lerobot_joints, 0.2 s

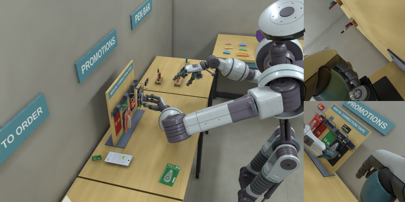R joints -2 42 16 125 60 -42 -23, 582 -374 171, 55 11 -83, 72 45 53, 66, tips 22 -1 153, 21 116 155, 8 55 93. L joints 86 23 -115 94 -52 -51 39, 777 -122 136, 100 -2 8, 2 100 1, 31, tips 22 -28 153, 34 -79 155, 9 -80 155. Torso joints 545. Base. Camera 247 1332 1183, 26 -79 -56, -96 -29 -4
{"right_j1.pos": -2.1, "right_j2.pos": 42.1, "right_j3.pos": 15.7, "right_j4.pos": 124.7, "right_j5.pos": 60.4, "right_j6.pos": -41.9, "right_j7.pos": -22.6, "right_grip.pos": 56, "right_thumb_x.pos": 21.5, "right_thumb_y.pos": -1.1, "right_thumb_z.pos": 153.1, "right_index_x.pos": 21.2, "right_index_y.pos": 116.5, "right_index_z.pos": 154.8, "right_middle_x.pos": 8.4, "right_middle_y.pos": 54.6, "right_middle_z.pos": 92.6, "left_j1.pos": 85.6, "left_j2.pos": 22.7, "left_j3.pos": -114.6, "left_j4.pos": 93.7, "left_j5.pos": -51.9, "left_j6.pos": -51.2, "left_j7.pos": 38.7, "left_grip.pos": 26, "left_thumb_x.pos": 22.2, "left_thumb_y.pos": -27.7, "left_thumb_z.pos": 153.2, "left_index_x.pos": 33.7, "left_index_y.pos": -79.3, "left_index_z.pos": 154.6, "left_middle_x.pos": 9.3, "left_middle_y.pos": -79.6, "left_middle_z.pos": 155.0, "t1.pos": 545.0, "forward.pos": 0.0, "left.pos": 0.0, "turn_left.pos": 0.0}

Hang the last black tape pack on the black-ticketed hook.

{"right_j1.pos": -2.1, "right_j2.pos": 42.1, "right_j3.pos": 15.8, "right_j4.pos": 124.7, "right_j5.pos": 60.4, "right_j6.pos": -41.9, "right_j7.pos": -22.6, "right_grip.pos": 56, "right_thumb_x.pos": 21.7, "right_thumb_y.pos": -0.7, "right_thumb_z.pos": 153.2, "right_index_x.pos": 22.0, "right_index_y.pos": 116.3, "right_index_z.pos": 154.7, "right_middle_x.pos": 8.4, "right_middle_y.pos": 54.6, "right_middle_z.pos": 92.7, "left_j1.pos": 85.6, "left_j2.pos": 22.8, "left_j3.pos": -114.6, "left_j4.pos": 93.8, "left_j5.pos": -51.7, "left_j6.pos": -51.2, "left_j7.pos": 38.6, "left_grip.pos": 14, "left_thumb_x.pos": 22.0, "left_thumb_y.pos": -36.8, "left_thumb_z.pos": 152.0, "left_index_x.pos": 32.7, "left_index_y.pos": -76.3, "left_index_z.pos": 153.8, "left_middle_x.pos": 9.0, "left_middle_y.pos": -75.8, "left_middle_z.pos": 153.6, "t1.pos": 545.0, "forward.pos": 0.0, "left.pos": 0.0, "turn_left.pos": 0.0}
